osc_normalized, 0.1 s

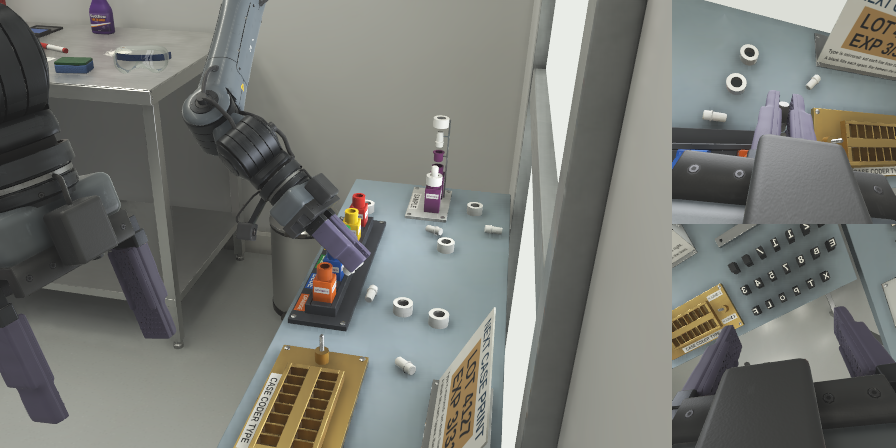R 379 -275 271, 34 0 -94, 0 -100 0, 94. L 335 193 106, 80 1 -60, 15 -97 18, 11. Base. Camera 713 -544 586, -43 78 -46, 87 49 1

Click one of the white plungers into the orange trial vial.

[0.000, 0.000, 0.000, 0.000, 0.000, 0.000, -1.00, -0.038, 0.007, 0.032, 0.046, -0.172, -0.030, 1.00, 0.000, 0.000, 0.000]
